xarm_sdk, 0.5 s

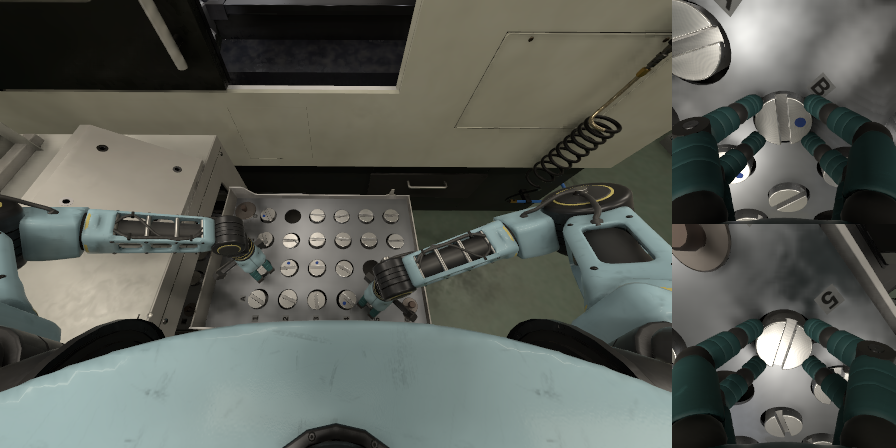R 226 -112 43, 0 0 -100, -71 70 0, 32, tips 19 -24 131, 19 24 131, -19 24 131, -19 -24 131. L 318 229 43, 0 0 -100, 72 70 0, 32, tips 19 23 131, 19 -25 131, -19 -25 131, -19 24 131. Base. Head 0 62. Camera 117 1 697, 47 0 -88, 0 -100 0
right.set_servo_cartesian([226.0, -111.5, 42.7, 179.9, 0.1, -134.5])
right.set_gripper_position(244)
right.move_thumb(18.7, -24.2, 130.8)
right.move_index(18.6, 24.0, 130.9)
right.move_middle(-18.6, 24.3, 130.7)
right.move_ring(-18.6, -24.3, 130.9)
left.set_servo_cartesian([317.6, 229.4, 42.7, -179.8, 0.0, 134.2])
left.set_gripper_position(246)
left.move_thumb(19.1, 23.5, 130.8)
left.move_index(18.6, -25.0, 130.9)
left.move_middle(-18.6, -24.5, 130.9)
left.move_ring(-18.6, 23.9, 130.9)
base.move(0.0, 0.0, 0.0)
head.move(0.0, 62.1)

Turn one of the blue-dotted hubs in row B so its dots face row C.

right.set_servo_cartesian([223.5, -110.5, 41.9, 179.8, 0.1, -78.6])
right.set_gripper_position(131)
right.move_thumb(18.5, -18.6, 129.9)
right.move_index(18.6, 13.4, 128.5)
right.move_middle(-18.6, 14.0, 128.3)
right.move_ring(-18.6, -13.3, 128.2)
left.set_servo_cartesian([319.8, 228.0, 41.2, -179.8, -0.3, 86.6])
left.set_gripper_position(133)
left.move_thumb(18.9, 16.6, 129.3)
left.move_index(18.6, -13.4, 128.3)
left.move_middle(-18.6, -13.1, 128.3)
left.move_ring(-18.6, 13.1, 128.3)
base.move(-0.2, 0.0, 0.0)
